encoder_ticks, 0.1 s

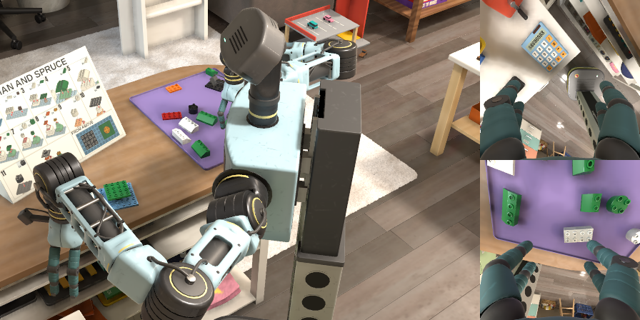R joints 93 139 -103 134 -96 89 -66, 159 -473 96, -10 6 -99, -48 -88 -1, 78, tips 19 -47 131, 19 47 131, -19 47 131, -19 -47 131. L joints 151 76 -130 120 111 -102 131, 368 324 287, 0 0 -100, 0 -100 0, 112, tips 19 66 131, 19 -66 131, -19 -66 131, -19 66 131. Torso joints 643. Base. Camera -25 1112 1231, 8 -77 -63, -99 -13 3
3101,3630,874,3573,953,3059,1297,78,19,-47,131,19,47,131,-19,47,131,-19,-47,131,3768,2918,574,3412,3313,893,3537,112,19,66,131,19,-66,131,-19,-66,131,-19,66,131,643,0,0,2048

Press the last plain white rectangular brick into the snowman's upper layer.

3046,3661,818,3521,917,2972,1183,78,19,-48,131,19,47,131,-19,47,131,-19,-47,131,3766,2919,573,3413,3311,894,3537,112,19,66,131,19,-66,131,-19,-66,131,-19,66,131,643,0,0,2048
